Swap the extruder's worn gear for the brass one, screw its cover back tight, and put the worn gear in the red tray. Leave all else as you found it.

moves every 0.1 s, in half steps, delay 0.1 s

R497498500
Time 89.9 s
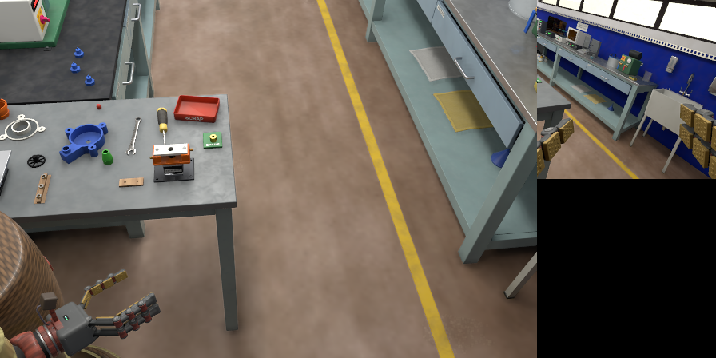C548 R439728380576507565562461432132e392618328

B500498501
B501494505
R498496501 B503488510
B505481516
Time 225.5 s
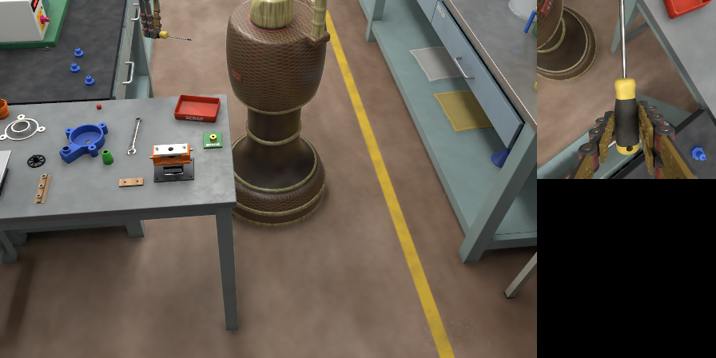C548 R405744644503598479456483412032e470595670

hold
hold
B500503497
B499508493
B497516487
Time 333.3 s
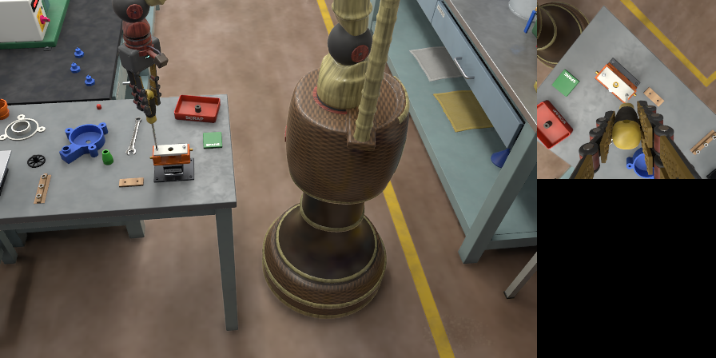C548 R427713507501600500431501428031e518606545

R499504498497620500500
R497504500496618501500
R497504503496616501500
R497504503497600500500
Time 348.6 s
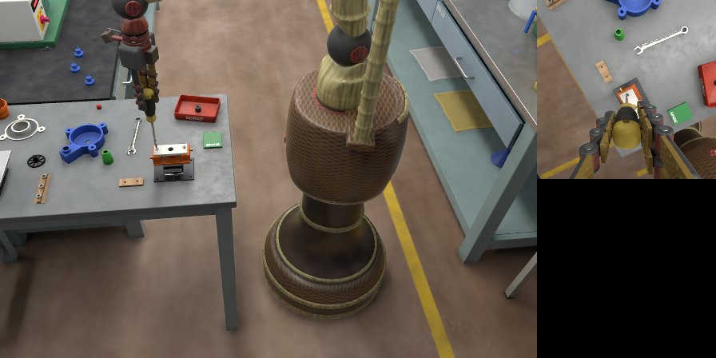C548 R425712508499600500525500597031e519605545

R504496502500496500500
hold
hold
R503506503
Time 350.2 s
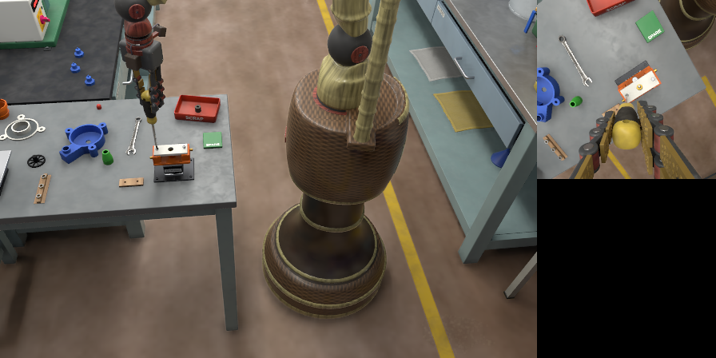C548 R427714509500600501587501450031e519605545

R507504496497630500500
R507504496497630500500
R505504496497630500500
R505504496497632500500
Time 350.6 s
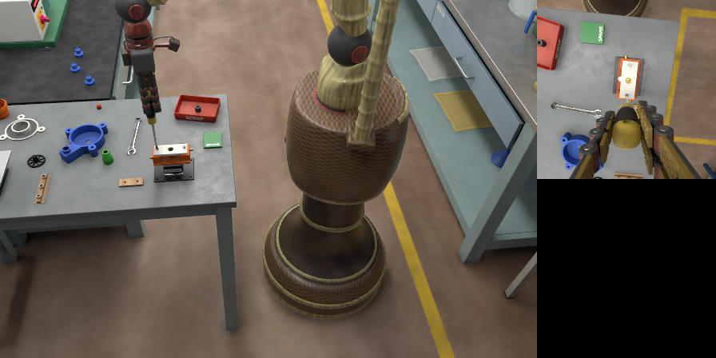C548 R428714508501600501515501401031e519605545

R502504496497632500500
R502504496497630500500
R500504497497630500500
R499504498497630500500
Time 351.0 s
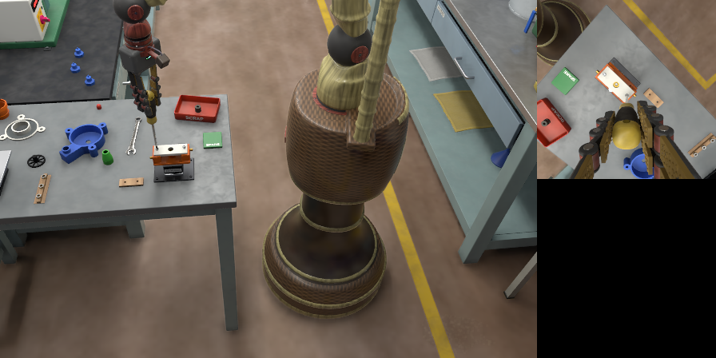C548 R427714507501600500433501426031e518605545

R497504500497632500500
R497504500497632500500
R497504503497628500500
R497504503497610500500
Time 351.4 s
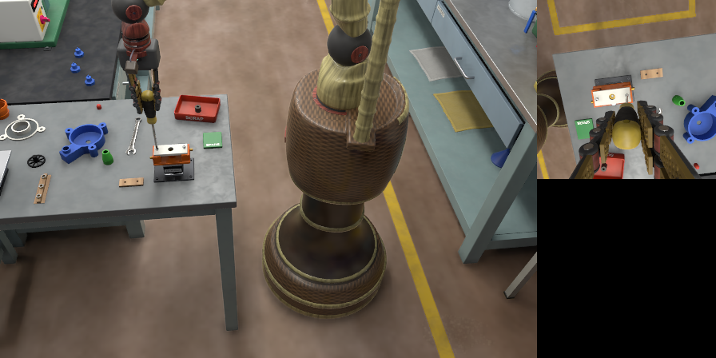C548 R426714506501600499400501507031e518605545

R500504503497588500500
R501504502498552501500
hold
Re493514498
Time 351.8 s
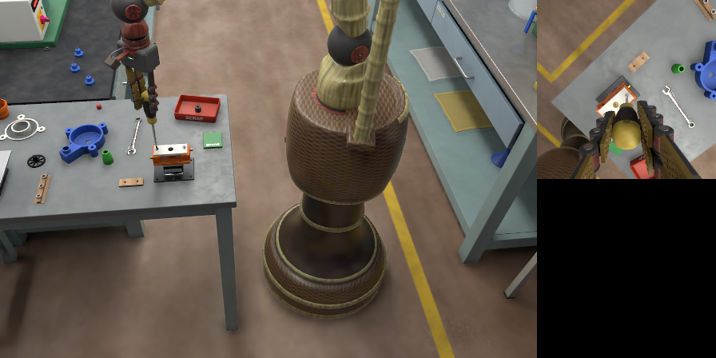C548 R425714506500600499416500555031e517605545

hold
hold
hold
R504492502500470500500
R506480500500436500500
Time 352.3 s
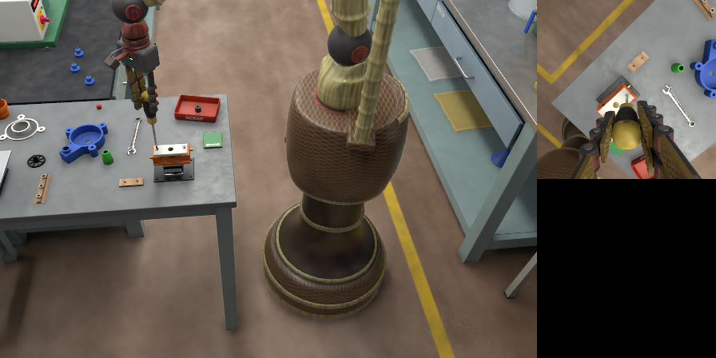C548 R425714506500600499416500555031e517606545

R508478501501402502500
R511484501501384502500
R513494502501372502500
R510496505503370500500
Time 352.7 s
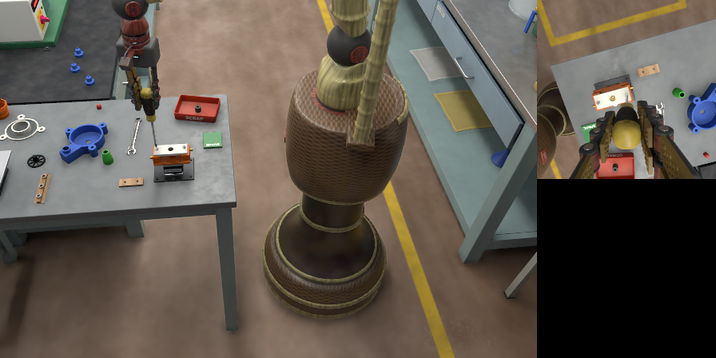C548 R426711506500600499400500499031e519605545

R508496506503370500500
R508496506503370500500
R505494506503370500500
R505494509501370502500
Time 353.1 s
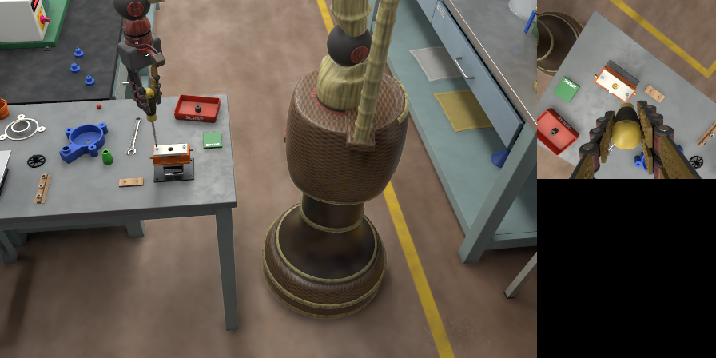C548 R427712507501600500439501421031e520604545

R502496509503370500500
R502496509503370500500
R501496507503370500500
R499496508501372502500
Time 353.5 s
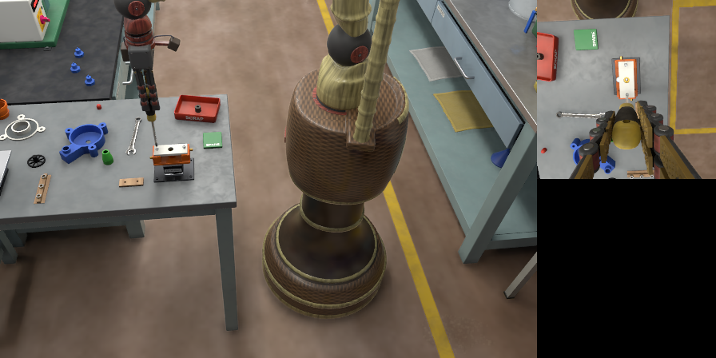C548 R428711508501600501523501403031e520604545

R498496507501372502500
R498496507503370500500
R497496505504370502500
R495496504501370502500
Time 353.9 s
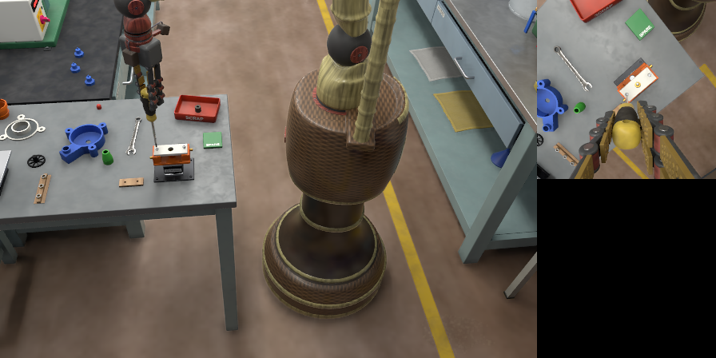C548 R427711509500600501590500457031e520604546

R496494501501370502500
R497496500501370502500
R497500497503370503500
R497504497503372500500
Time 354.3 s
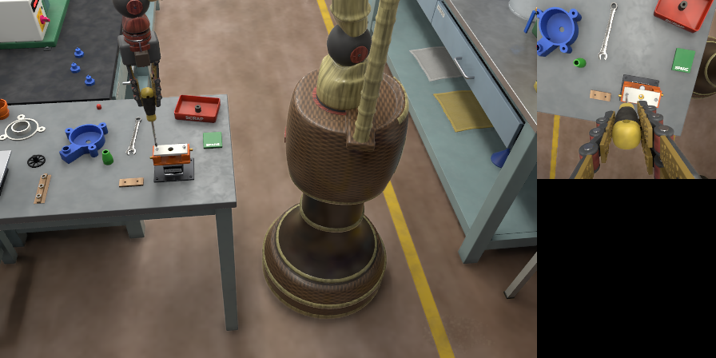C548 R426711509499600501590500544031e519604546

R499512498503382500500
R499516498501408502500
R504512502498478501500
R505506503498554501500
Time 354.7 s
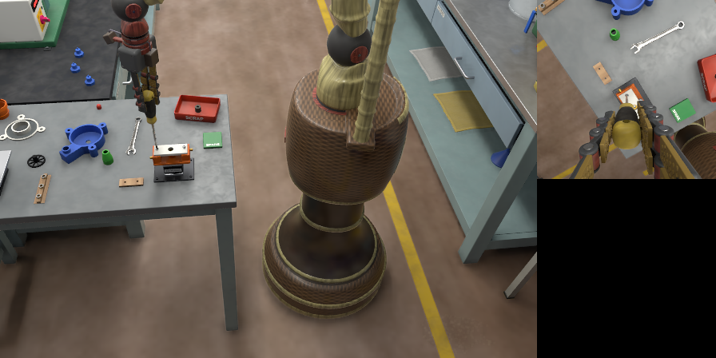C548 R425714508499600500532500595031e518605545

R507506505497604500500
R505506506497624500500
R507506505496630498500
R508506504497632500500
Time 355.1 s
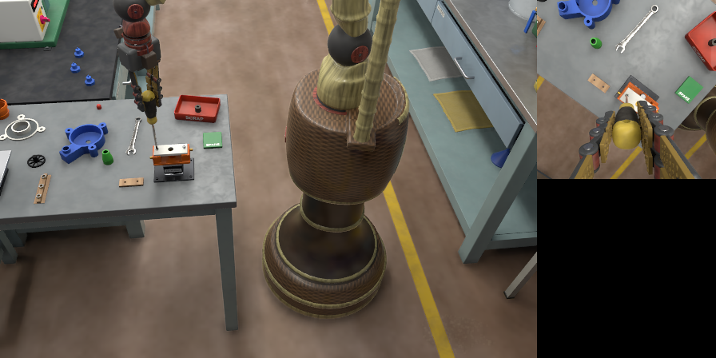C548 R425714509499600501576500565031e518605545

R510506502497632500500
R510506502496632501500
R510506502496632501500
R508506501496632501500
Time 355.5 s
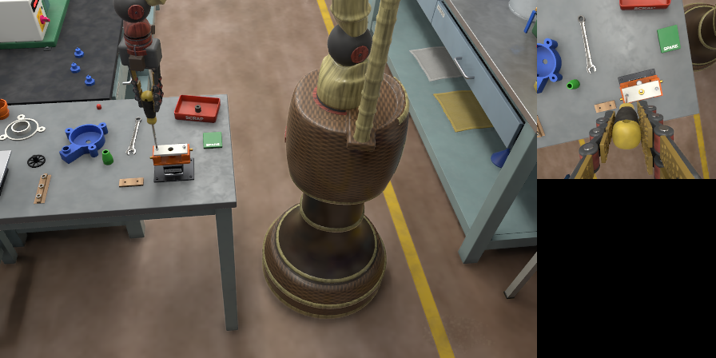C548 R426714509500600502598500482031e518605545

R509506498497632500500
R507506496497632500500
R506506495497632500500
R505506496496632501500
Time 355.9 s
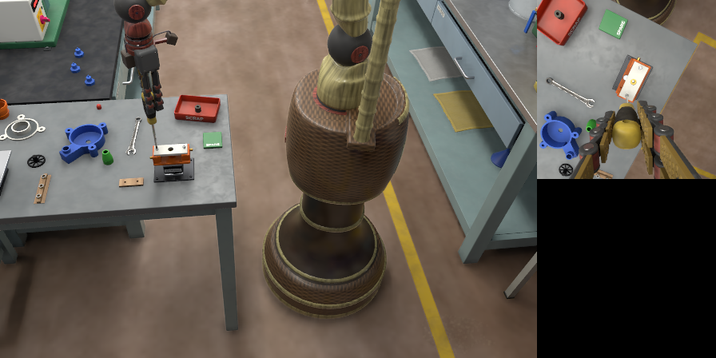C548 R427714508501600501547501412031e518605545

R505506496496632501500
R502506496496634501500
R499506496497634500500
R499506496497632500500
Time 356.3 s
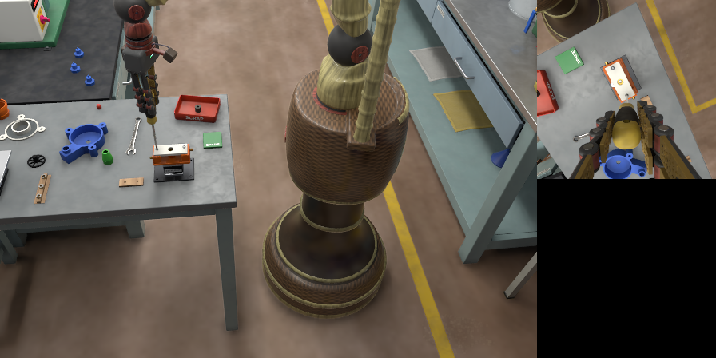C548 R427714507501600500461501408031e518605545

R499506498497632500500
R499506498497632503500
R498504501496632501500
R498504501497628500500
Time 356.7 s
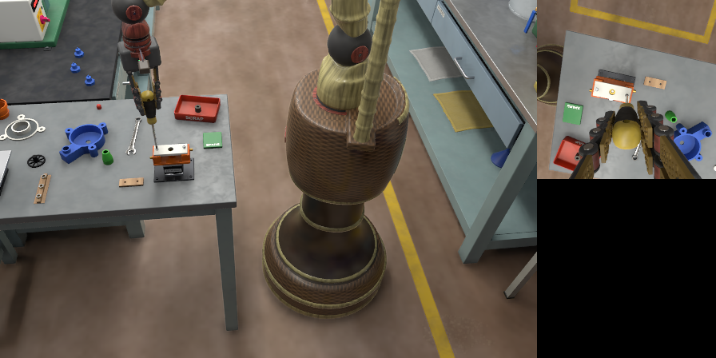C548 R426714506501600500404501473031e518605544

R497504503497612500500
R500504503498588501500
R503504503498554501500
Re496516498
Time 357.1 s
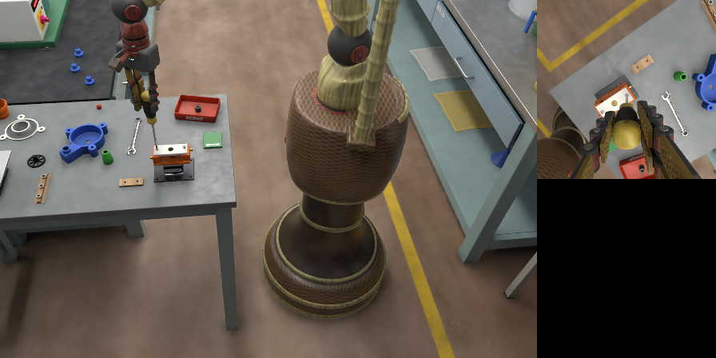C548 R425714506500600499411501546031e517605544

hold
hold
hold
R506492500500470500500
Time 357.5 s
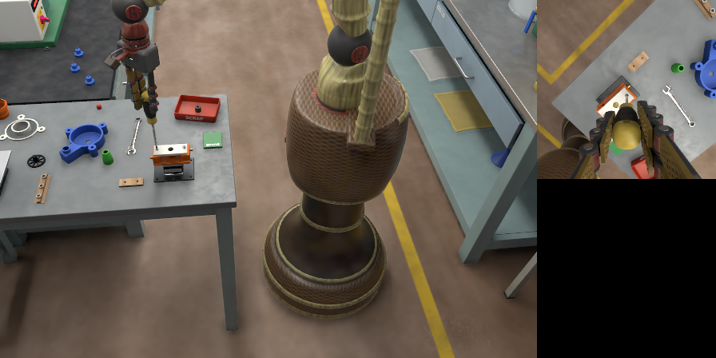C548 R425714506500600499416500555031e518606545

R507482499500436500500
R508480501501404502500
R510484502501384502500
R511492504501372502500
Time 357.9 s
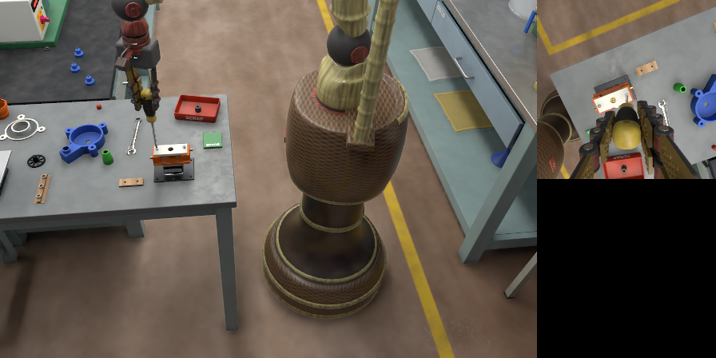C548 R426712506500600499401500510031e519605545

R508496504503370500500
R508498506503370500500
R508496506503370500500
R506494508503370500500
